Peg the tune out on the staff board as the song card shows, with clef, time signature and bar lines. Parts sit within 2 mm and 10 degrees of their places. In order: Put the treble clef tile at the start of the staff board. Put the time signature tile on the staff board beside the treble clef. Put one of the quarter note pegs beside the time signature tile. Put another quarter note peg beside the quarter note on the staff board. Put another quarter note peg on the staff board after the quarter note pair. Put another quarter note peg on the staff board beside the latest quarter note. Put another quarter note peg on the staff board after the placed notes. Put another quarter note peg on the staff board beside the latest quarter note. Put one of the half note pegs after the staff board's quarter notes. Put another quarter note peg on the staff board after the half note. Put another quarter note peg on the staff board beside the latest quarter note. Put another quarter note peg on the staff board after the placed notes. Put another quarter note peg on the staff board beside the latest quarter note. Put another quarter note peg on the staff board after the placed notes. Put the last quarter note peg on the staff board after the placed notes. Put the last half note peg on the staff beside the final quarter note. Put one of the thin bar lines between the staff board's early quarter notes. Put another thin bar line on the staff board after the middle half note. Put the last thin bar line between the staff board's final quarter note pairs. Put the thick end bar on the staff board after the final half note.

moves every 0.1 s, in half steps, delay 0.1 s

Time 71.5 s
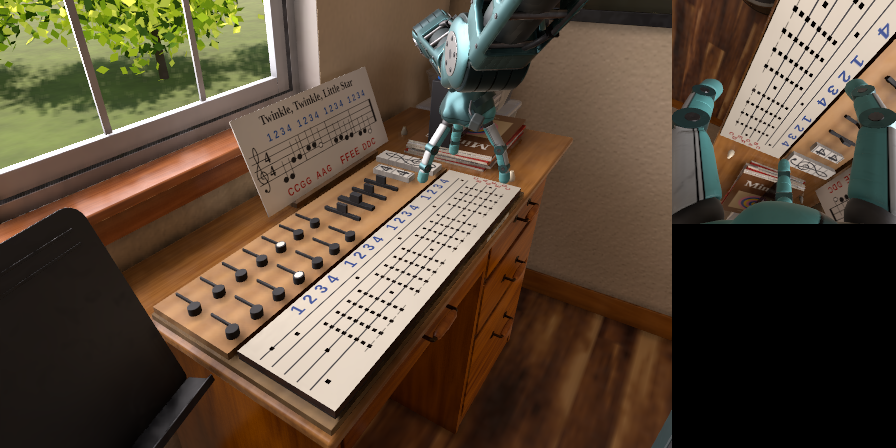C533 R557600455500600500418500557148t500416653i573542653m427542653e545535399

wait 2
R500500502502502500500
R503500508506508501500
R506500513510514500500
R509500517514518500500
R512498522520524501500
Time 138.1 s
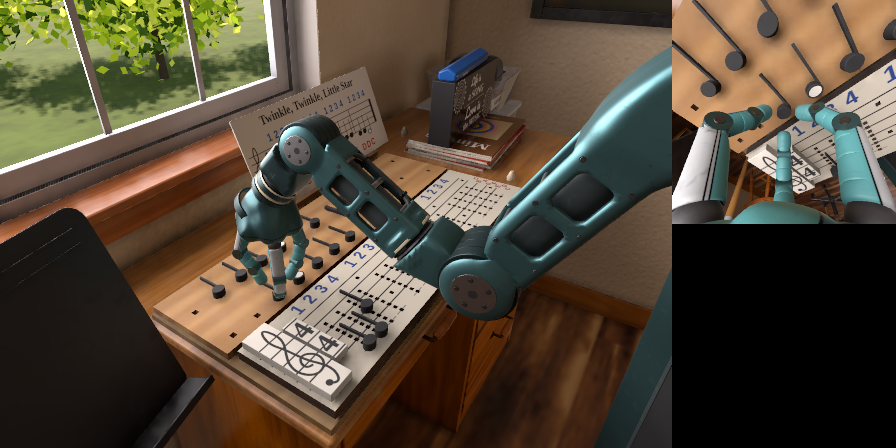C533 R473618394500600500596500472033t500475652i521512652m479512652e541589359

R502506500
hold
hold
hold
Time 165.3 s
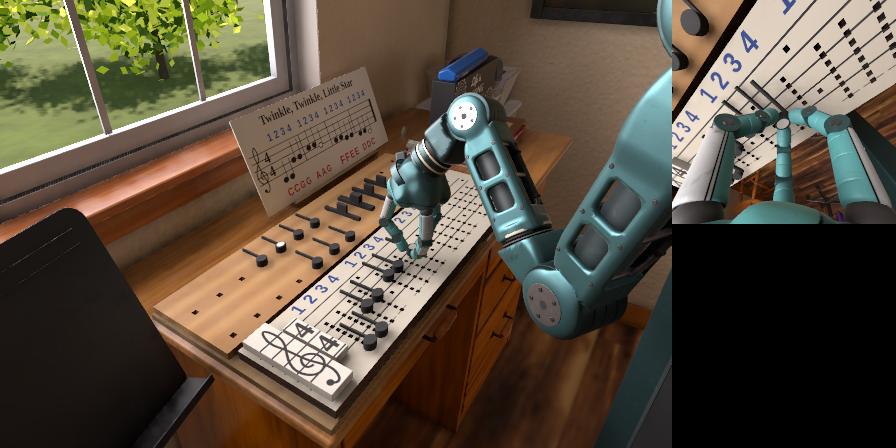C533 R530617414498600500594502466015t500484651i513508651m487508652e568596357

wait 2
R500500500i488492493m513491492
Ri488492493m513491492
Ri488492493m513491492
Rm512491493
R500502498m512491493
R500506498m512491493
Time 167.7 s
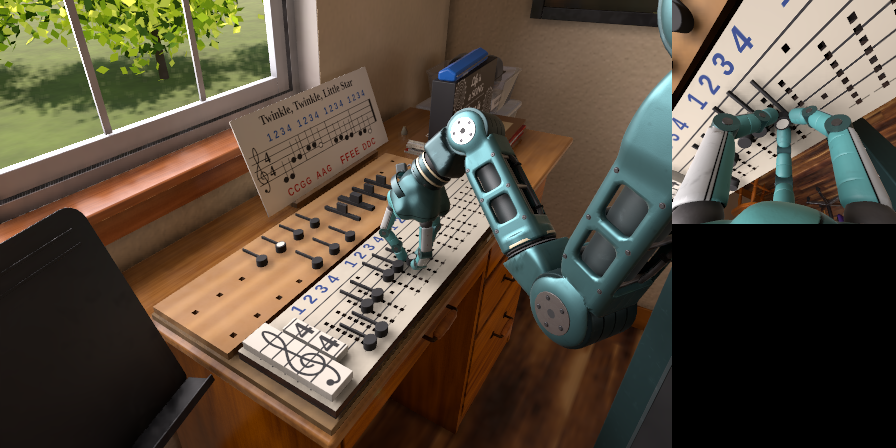C533 R530622414498600500594502466017t500482652i514508651m486508651e569597354

Rt500498500i502501500m498501500
R500498500t500494500i506503500m494504500
R500484500t500492501i508504501m492505501
R498470500t500494501
R490462500t500498500i503502501m497502501
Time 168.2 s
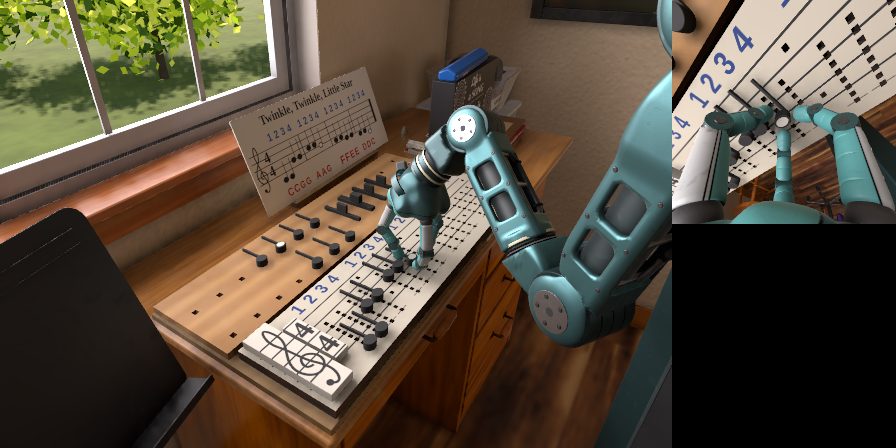C533 R530620414498600500594502466031t500475652i520512651m480512652e569597355

R478462500t500501500m500500501
R454466502t500501500
R431474501500500498500
R409484501
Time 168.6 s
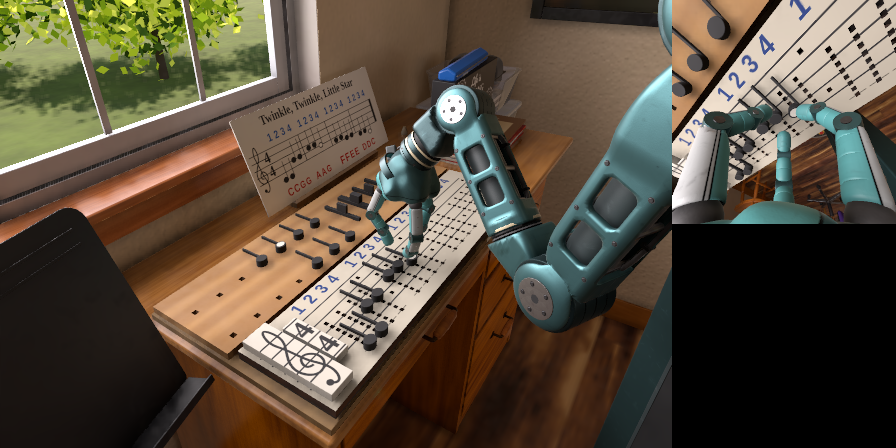C533 R523613414498600500594502466034t500475652i522513652m478513653e566596360

R395494501
R391500502500502500500
R395504501
R407512501
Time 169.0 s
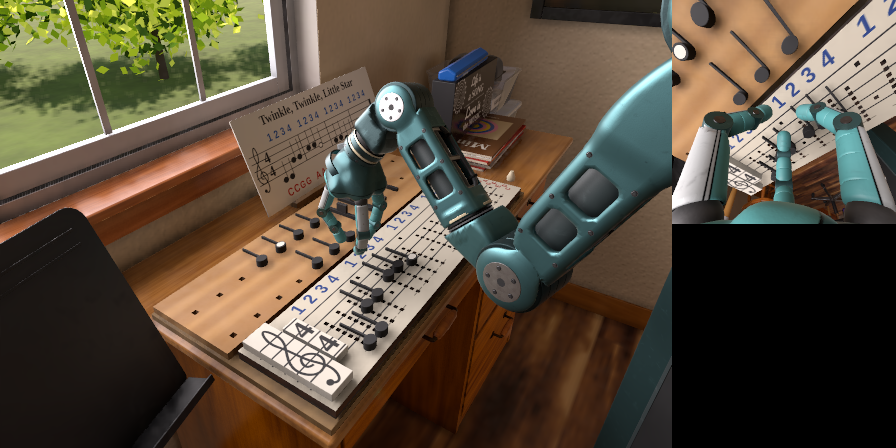C533 R502612414500600500594500465034t500475652i522513652m479512653e555592365

R425520500500500500500
R453526500
R476524500
R492520501
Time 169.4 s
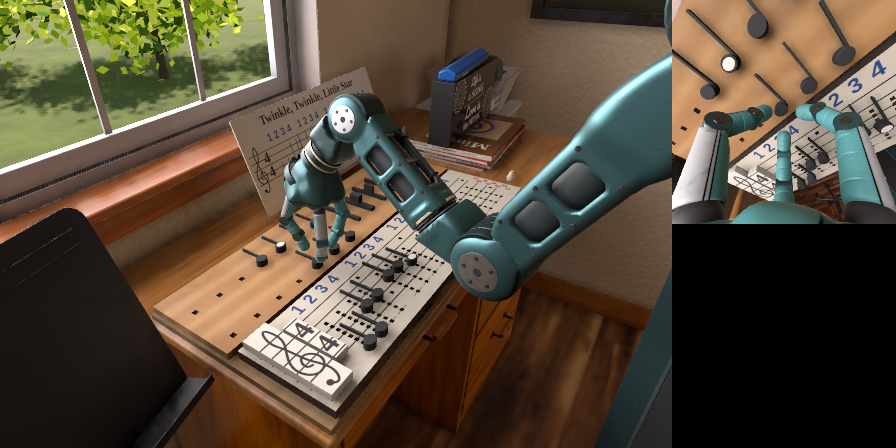C533 R489616414500600499594499465034t500475652i522513652m479512653e547589368

R498514500
R500508500
R502504500
hold
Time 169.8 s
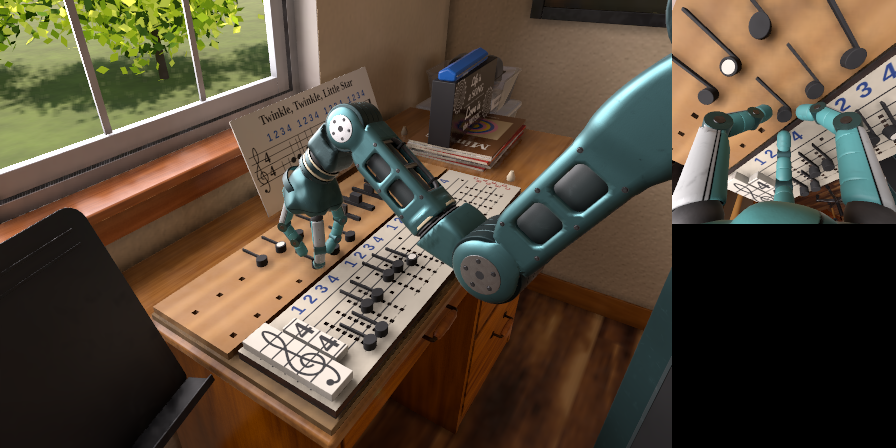C533 R488619415500600500594500465034t500475652i522513652m479512653e547589367

hold
R500500500
hold
R500504500t500503500i497498500m504498500
R500516498t500509500i492496500m509495500
R500524498500502500500t500510500i491495500m505497499
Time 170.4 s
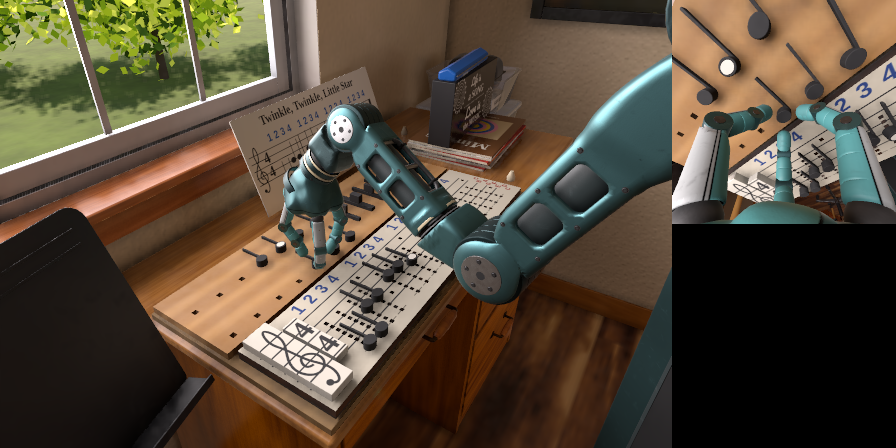C533 R488619415500600500594500465032t500476652i522512652m479512653e548589367

R500518498t500504500i496498500m505497499
R500506500t500503500i496498500m503498500
Rt500503499i496498498m506497498
Rt500508496i490494494m510494494
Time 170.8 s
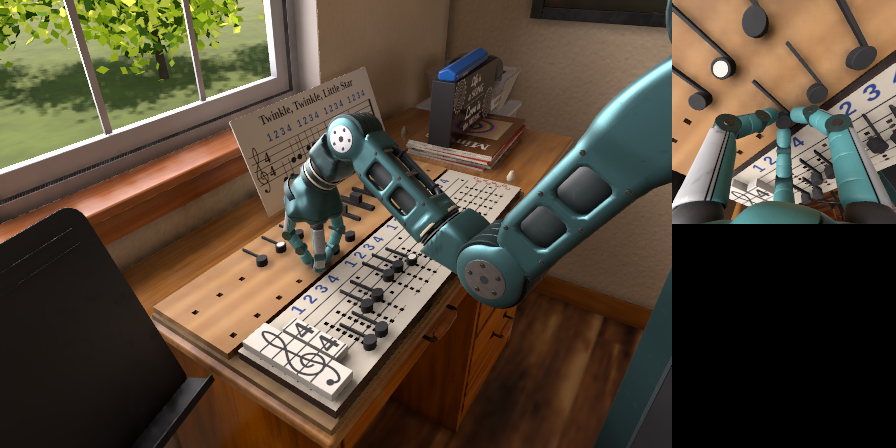C533 R488622414500600500593500465018t500483652i515509653m485509653e549590366

Rt500509495i488493493m513493493
R500496500t500507496i491495495m510494495
R500484500
R502470500
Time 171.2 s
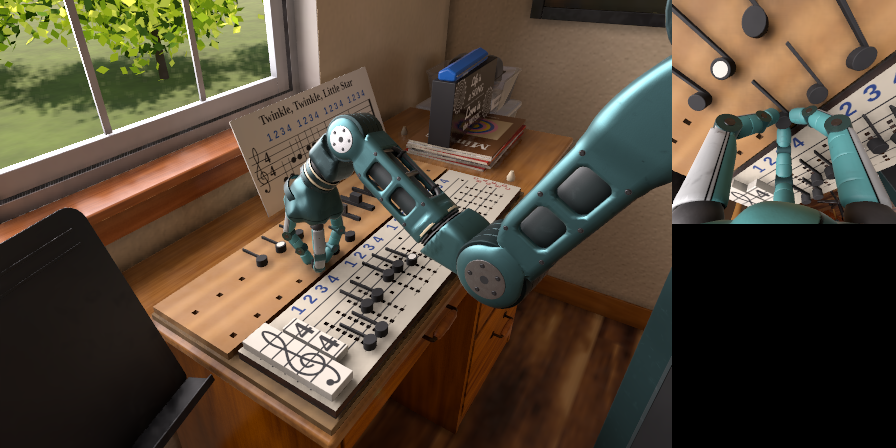C533 R488622414500600500594500465015t500485652i514508652m486508652e549590366

R507462503
R517462505
R538466512
R561472516
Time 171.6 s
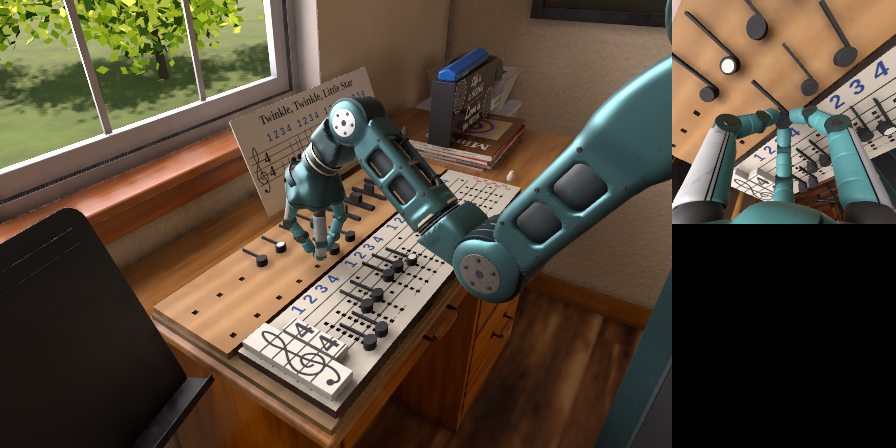C533 R491615415500600500593500465015t500484652i514508652m486508652e548589368

R581484521500498500500
R591494523
R595500525
R595500525
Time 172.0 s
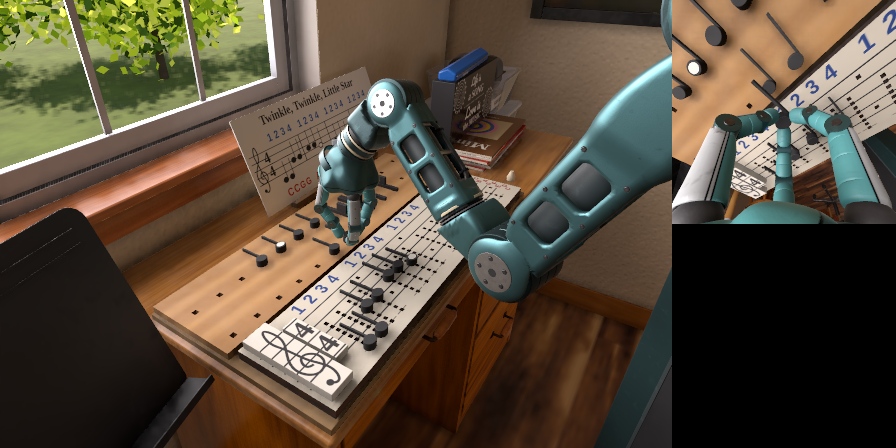C533 R505612419499600500594501465015t500484652i514508652m486508652e554591368

R595502525500500500500
R595500525i492495496
R595500525500498500500
R593502525
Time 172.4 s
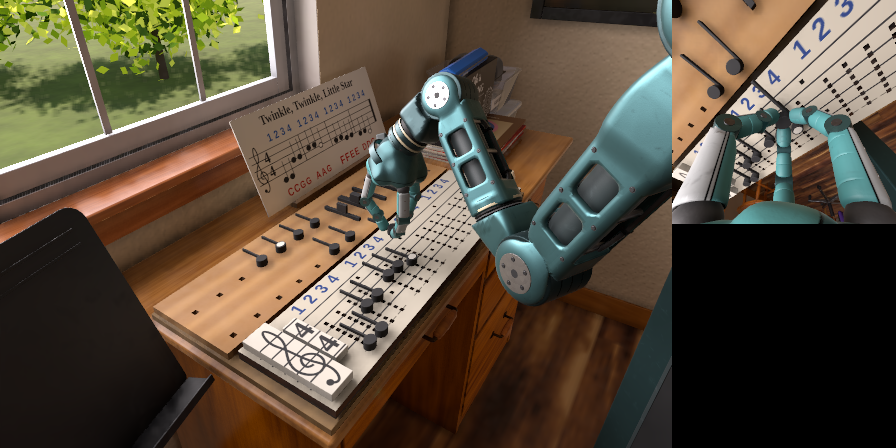C533 R524612424499600500594501465015t500484652i514508652m486508652e563593368

R582510521
R565516516498500500500
R540522512
R521524507
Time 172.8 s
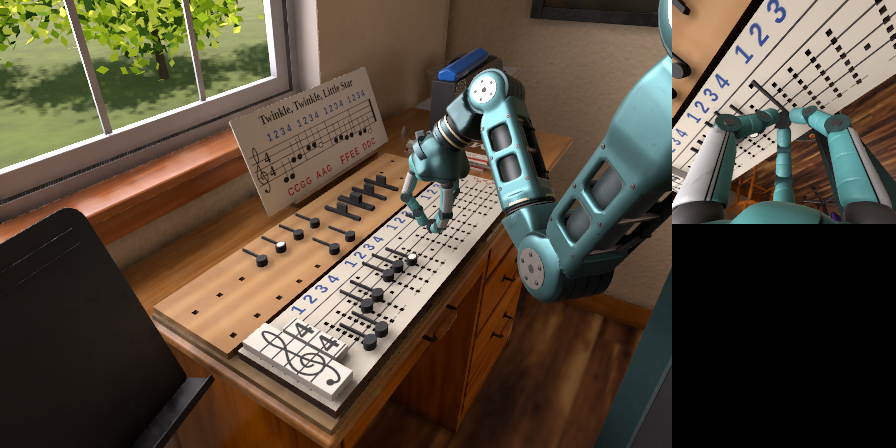C533 R542614428498600500594502466015t500484652i514508652m486508652e570593368

R507520503
R502514500
R500508500
R500504500
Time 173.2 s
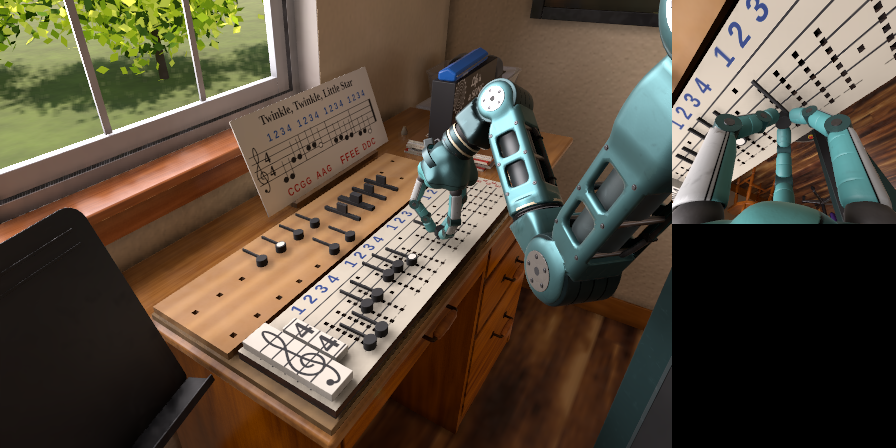C533 R544617429498600499594502466015t500484652i514508652m486508652e571594367

R500502500i492494496m509493495
Ri492494496m509493495
Ri492494496m509493495
Ri492494495m509493494
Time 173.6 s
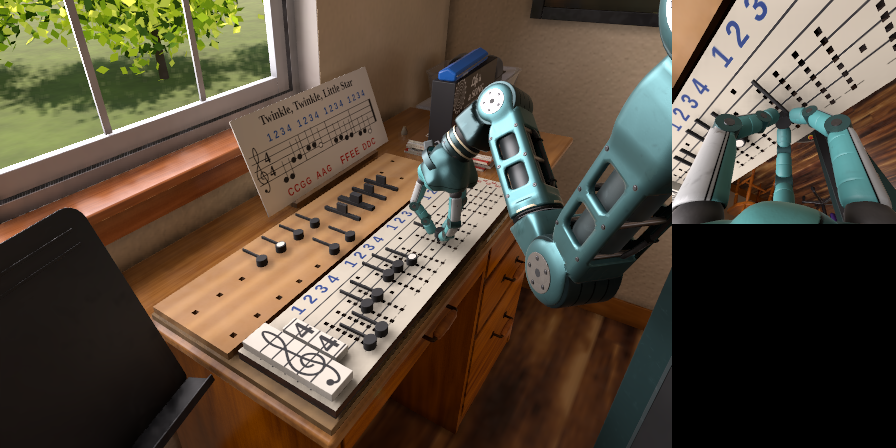C533 R544618429498600500594502466015t500484652i514508652m486508652e571594367

Ri492494495m509493494
R500500498i492494496m509493495
R497504496i492494496m509493495
R497508496i492494496m509493495
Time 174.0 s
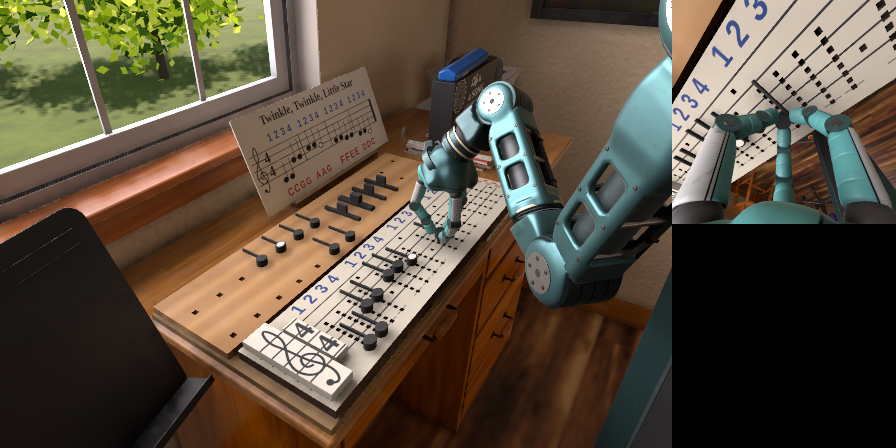C533 R544618429498600500594502466015t500484652i514508652m486508652e571594367

R500510498i492494495m509493495
R500512500i492494495m509493495
R500514500i492494496m509493495
R500512500i493494496m509493495
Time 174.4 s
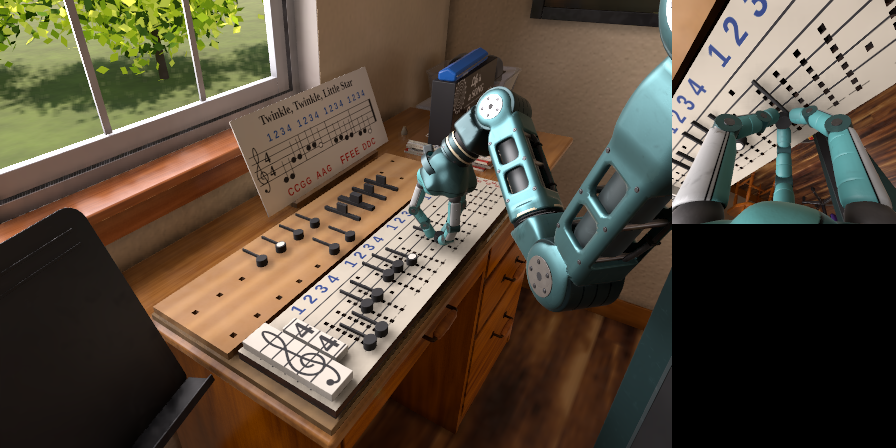C533 R544621429498600499594502466015t500484652i514508651m486508652e571594365

R500506500i493494496m509493495
R500502500i492494496m509493495
Ri492494496m509493495
Ri492494496m509493495
Ri493494496m509493495
Ri493494496m509493495
R500502500t500504499i496496498m505496498
Rt500501500i499500500m501500500
Rt500499500i501500500m499500500
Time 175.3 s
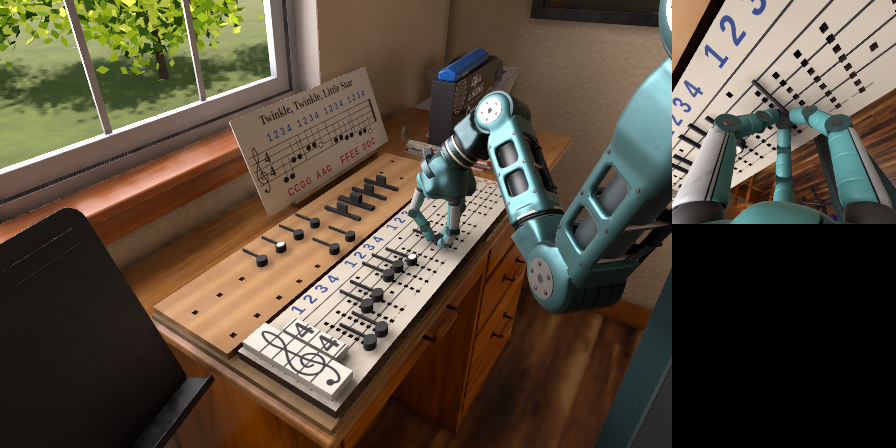C533 R544622429498600500594502466016t500484652i514508652m486508652e571595365

R500504500t500498500i501501500m499501500
Ri502501500m498501500
R500500500t500497500i502501500m498501500
R500492500t500494500i506504500m494504500
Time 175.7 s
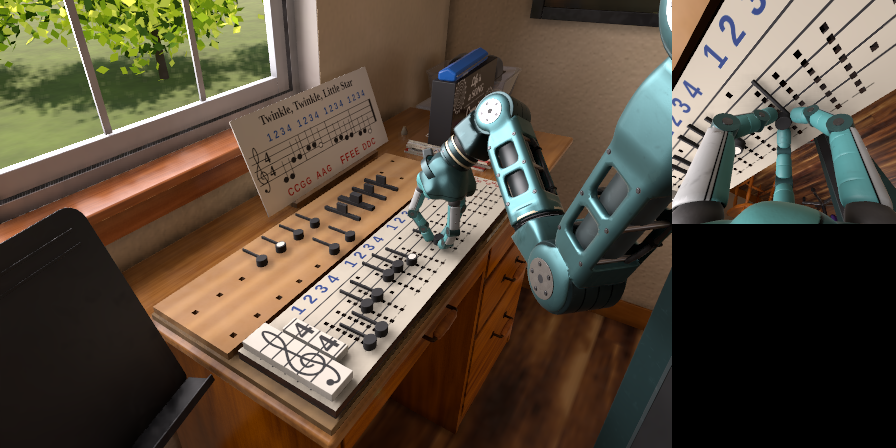C533 R544622429498600500594502466019t500482652i516509652m485509652e571595365

R500480500t500494500i508504500m492504500
R496468501i504503500m495503500
R490462500i502501501
R475464496i500500501
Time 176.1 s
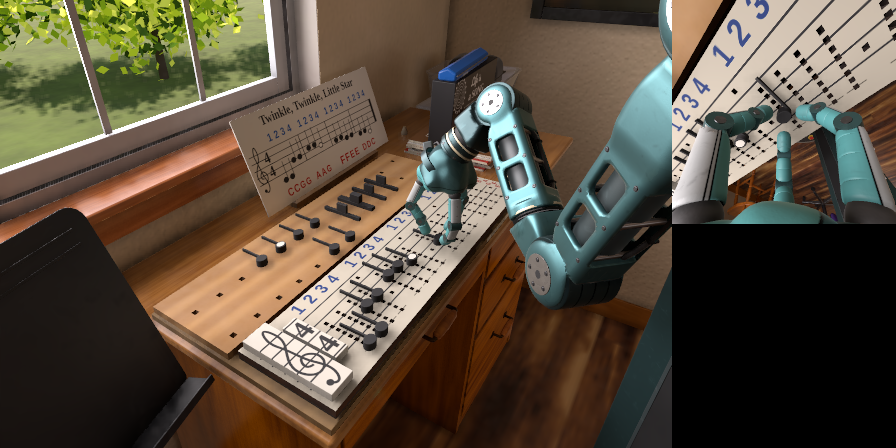C533 R543617429498600500594502466034t500476652i522513652m478513652e570594367

R454468493
R431476489
R413488486
R400496486
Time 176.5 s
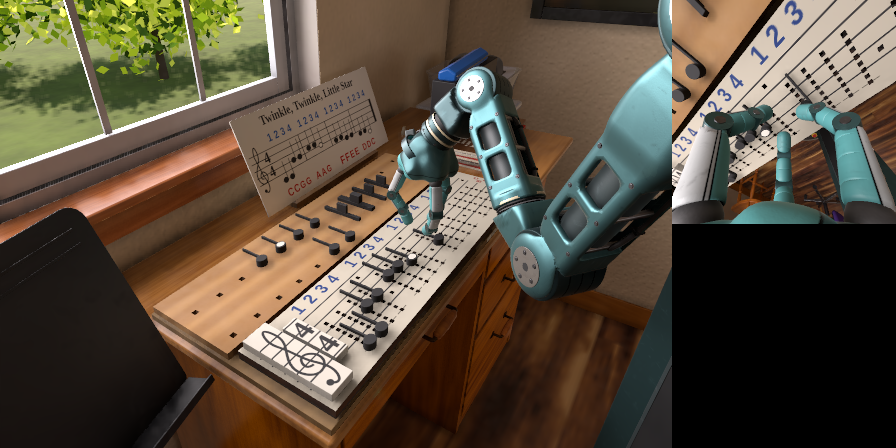C533 R530612427498600500594501466034t500476652i522513653m478513652e565592370

R398500484500500498500
R398500484
R398500484
R398500486
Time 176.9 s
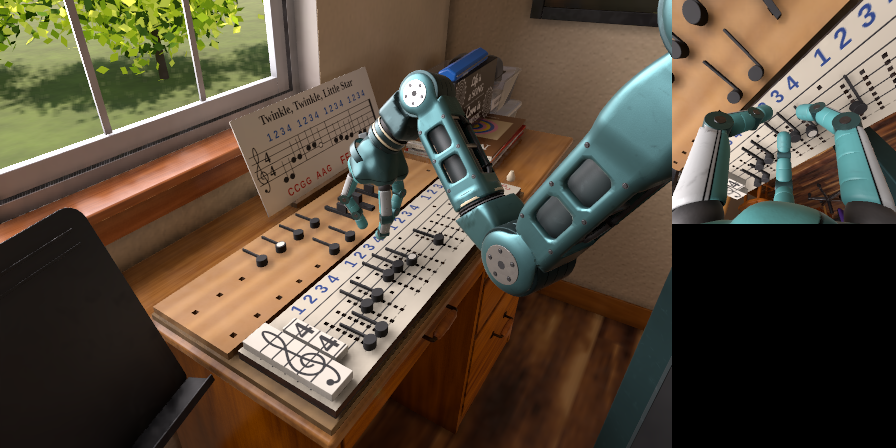C533 R512612424500600499594500466034t500476652i522513653m478513652e558591371

R398500486
R398500486
R398500484
R400498484502502500500
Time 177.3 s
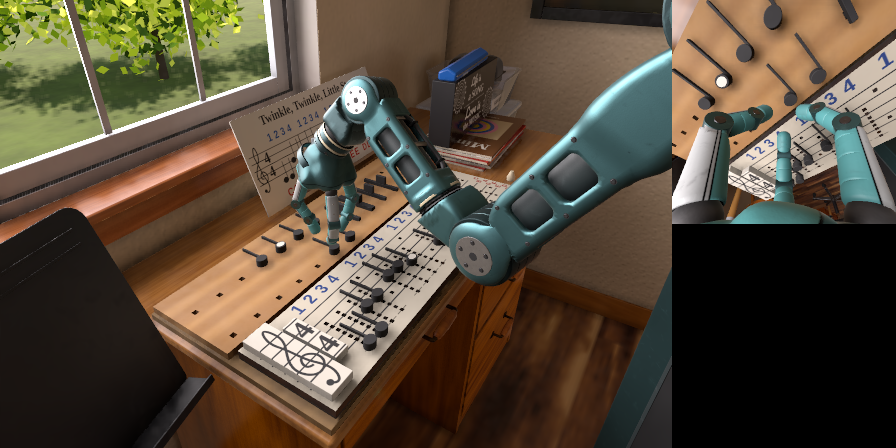C533 R489612421500600499594500466034t500476652i522513653m478513652e545586373

R400498484
R404504485
R417514487
R436522490
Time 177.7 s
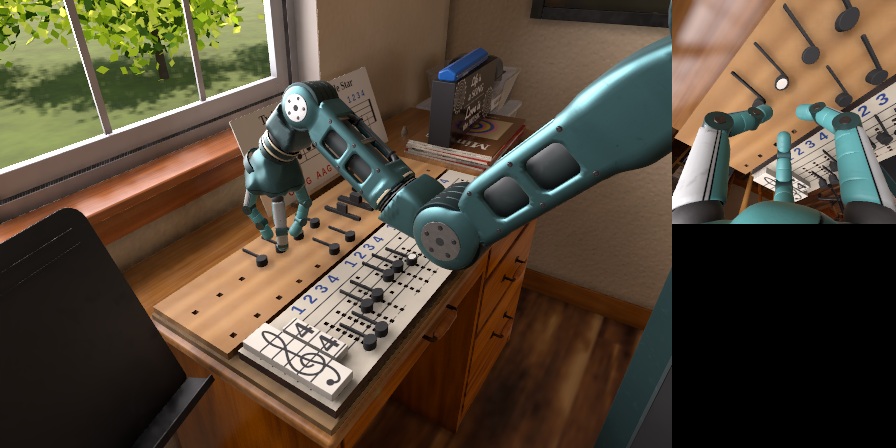C533 R471612418501600500594499465034t500476652i522513653m478513652e536581373

R461526494
R482524499
R494518499
R498512500
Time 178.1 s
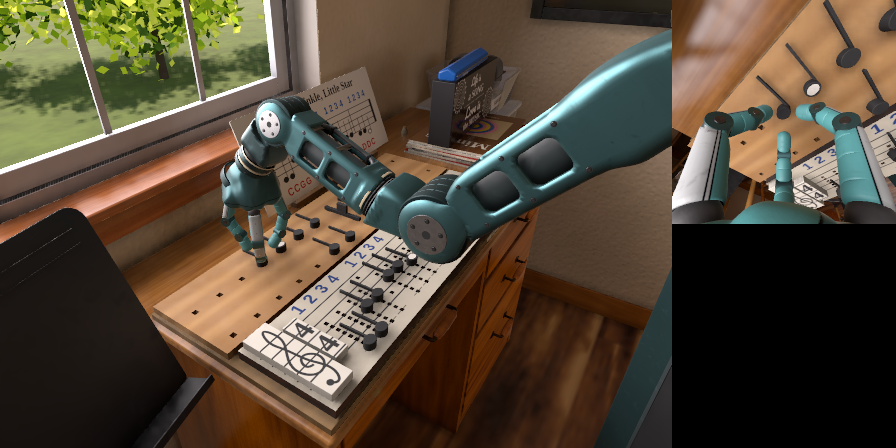C533 R464617417500600500594500465034t500476652i522513653m478513652e531578373

R500508500
hold
hold
hold
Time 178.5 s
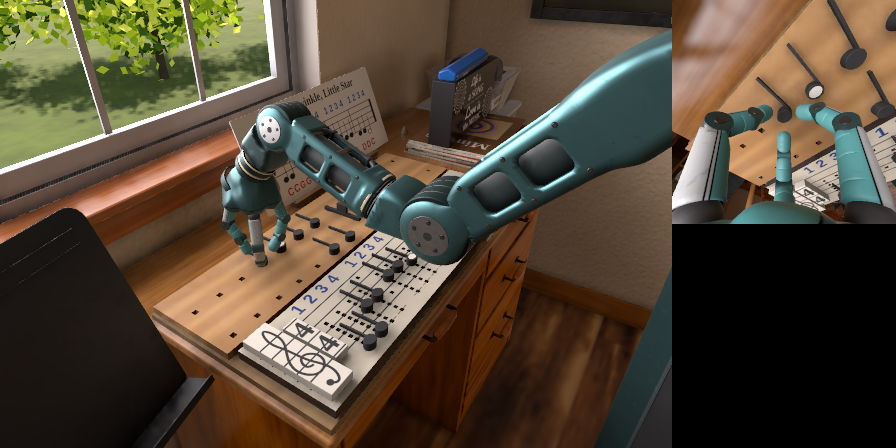C533 R464619417500600500594500465034t500476652i522513653m478513652e531578373

R502514500t500504501i495497500m503498501
R502526500t500510501i491495500m508495501
R502522500t500503500i498499499m503498500
R500508500t500505498i493496497m507496497
Rt500503500i498499500m503498500
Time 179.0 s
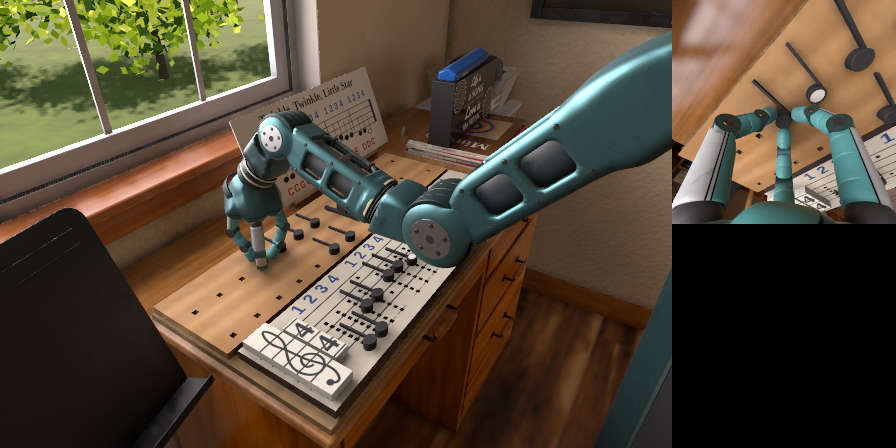C533 R464622417500600500594500465021t500482653i516509653m483510653e532579372

Rt500504500i497499501m503498500
Rt500501499i499500499m501499499
R500498500t500505496i493496495m507496495
R500488500t500509494i488493492m513493492
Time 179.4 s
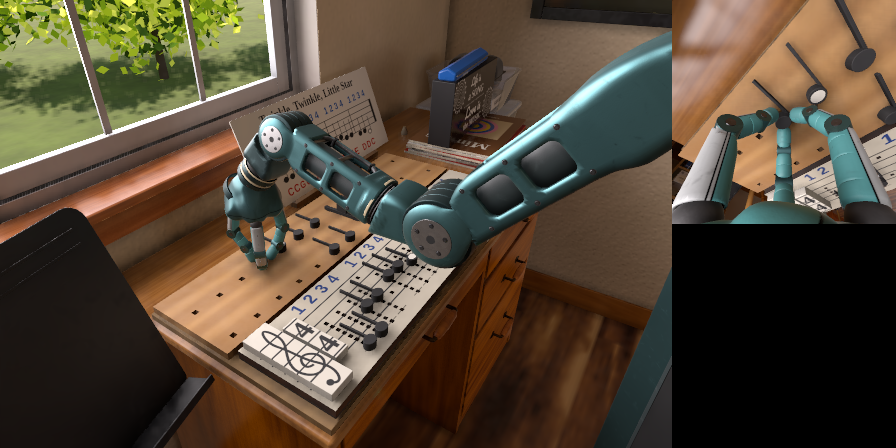C533 R464622417500600500594500465017t500483652i515508652m485509652e532579372

R500472500t500510495i488493493
R506462501
R519462503
R540466508
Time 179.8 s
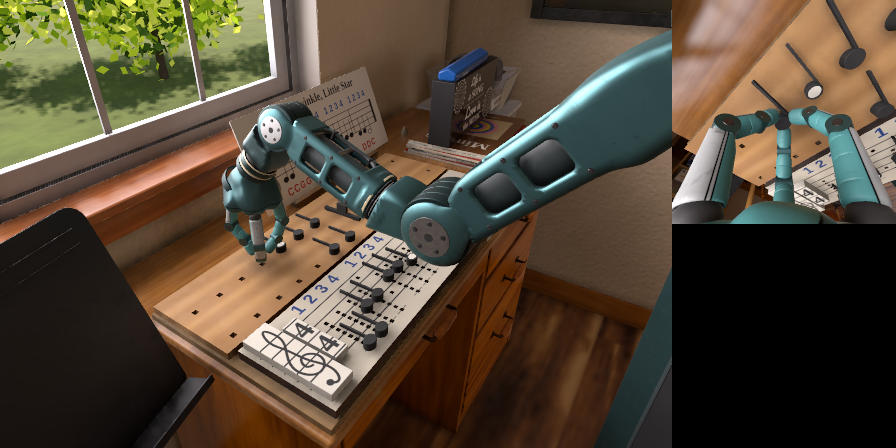C533 R464618417500600500594500465015t500485651i513508650m486508651e531579373

R563470514
R586480520
R601492522
R609500523
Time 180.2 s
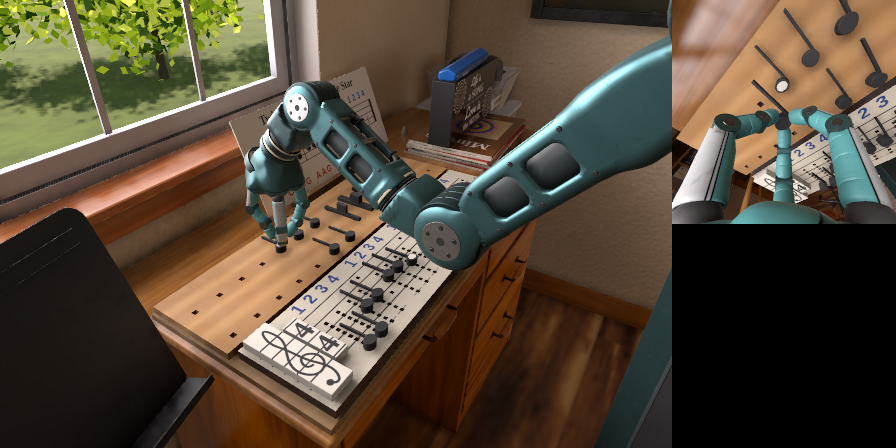C533 R476612420499600500594501465015t500485651i513508650m486508651e537582374

R607500523
R607500521498500500500
R607500523
R607500523500498500500
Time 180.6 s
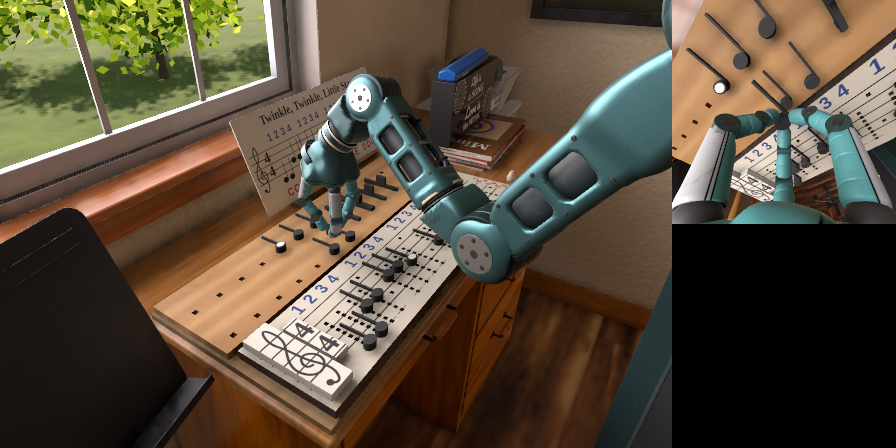C533 R498611424499600500594501465015t500485651i513508650m486508651e550587373

R607500523
R607502523
R607500523
R607500523
